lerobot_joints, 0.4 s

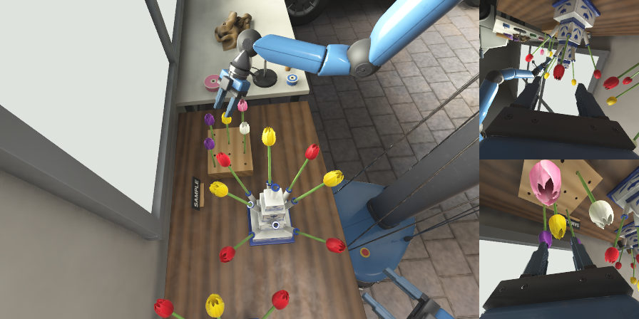R joints 35 16 82 31 -78 -61, 575 -426 992, 55 24 -80, -41 91 -1, 45. L joints 38 -3 80 77 -104 -105, 407 203 994, 35 -92 -15, 93 36 -4, 67. Torso joints 840. Base. Camera 665 121 1618, -11 -48 -87, -94 33 -7
{"right_j1.pos": 35.2, "right_j2.pos": 16.1, "right_j3.pos": 81.6, "right_j4.pos": 31.2, "right_j5.pos": -78.4, "right_j6.pos": -60.6, "right_grip.pos": 48, "left_j1.pos": 38.1, "left_j2.pos": -3.4, "left_j3.pos": 79.5, "left_j4.pos": 77.1, "left_j5.pos": -104.4, "left_j6.pos": -104.6, "left_grip.pos": 72, "t1.pos": 840.1, "forward.pos": 0.0, "left.pos": 0.0, "turn_left.pos": 0.0}

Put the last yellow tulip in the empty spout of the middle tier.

{"right_j1.pos": 35.1, "right_j2.pos": 15.7, "right_j3.pos": 80.2, "right_j4.pos": 31.3, "right_j5.pos": -76.3, "right_j6.pos": -61.8, "right_grip.pos": 48, "left_j1.pos": 38.1, "left_j2.pos": -3.4, "left_j3.pos": 79.6, "left_j4.pos": 77.1, "left_j5.pos": -104.4, "left_j6.pos": -104.6, "left_grip.pos": 72, "t1.pos": 840.0, "forward.pos": 0.1, "left.pos": 0.2, "turn_left.pos": 0.0}
